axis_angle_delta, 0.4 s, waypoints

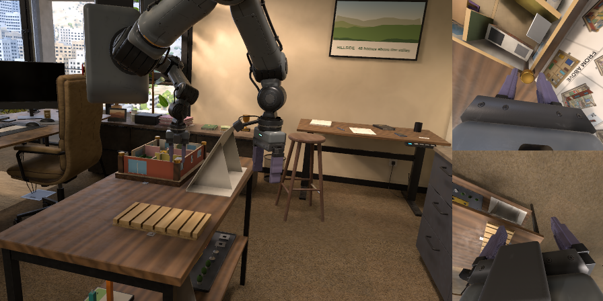R 367 -388 244, 0 0 -100, 0 -100 0, 94. L 260 203 120, 0 0 -100, 96 -29 0, 40. Base. Camera -89 -1214 544, 36 90 -25, 93 -36 5

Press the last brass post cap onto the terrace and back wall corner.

left position: 0.8 1.1 3.9; rotation: -0.40 -0.17 0.90 0.1; gripper: 7.5
base: 0.0 0.0 0.0
